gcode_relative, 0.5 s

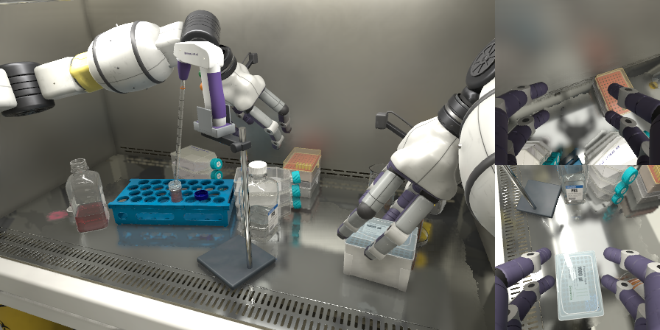R 844 0 109, -17 45 -87, 94 34 0, 97, tips 30 -61 235, 29 62 235, -29 60 235, -29 -59 235. L 921 434 175, 57 12 -81, 20 -98 0, 112, tips 29 69 235, 29 -68 234, -29 -69 234, -29 69 234. Camera 322 -328 501, 53 74 -41, 80 -60 -5

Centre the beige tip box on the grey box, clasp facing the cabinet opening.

T1 G91 G1 X-3.6 Y3.7 Z11.0 A0.0 B0.0 C0.0 S97.9
T2 G91 G1 X0.0 Y-0.1 Z0.0 A0.0 B0.0 C0.0 S112.2
